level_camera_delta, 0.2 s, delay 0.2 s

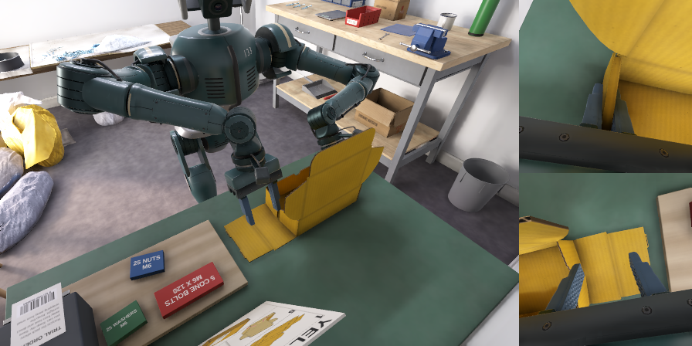R 3 490 415, 21 95 -25, -84 4 -55, 60. L 240 554 555, 36 75 -55, -83 0 -55, 9. Base. Camera 580, -1 67 74, 100 1 0

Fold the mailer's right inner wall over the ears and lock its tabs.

R442542479528498517500 L501503500501500500491 B500500500
